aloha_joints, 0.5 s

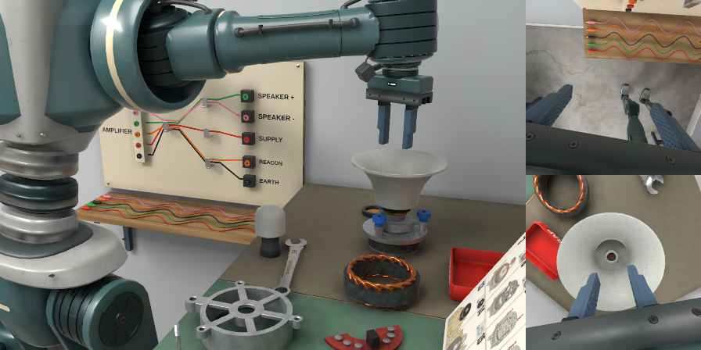R joints 107 74 -108 95 -85 88 -145, 440 -435 220, 0 1 -100, 25 97 0, 40. L joints 72 -24 60 101 103 115 110, 442 372 251, 0 0 -100, 0 -100 0, 110. Torso joints 499. Base. Camera -543 -737 481, 81 49 -31, 51 -86 -2
[1.265, -0.411, 1.042, 1.758, 1.794, 2.007, 1.919, 1.00, 1.867, 1.287, -1.891, 1.656, -1.486, 1.528, -2.539, 0.36, 0.499, 0.000, 0.000, 0.000]

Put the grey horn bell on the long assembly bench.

[1.265, -0.411, 1.042, 1.758, 1.794, 2.007, 1.920, 1.00, 1.817, 1.275, -1.904, 1.622, -1.508, 1.468, -2.546, 0.36, 0.499, 0.000, 0.000, 0.000]
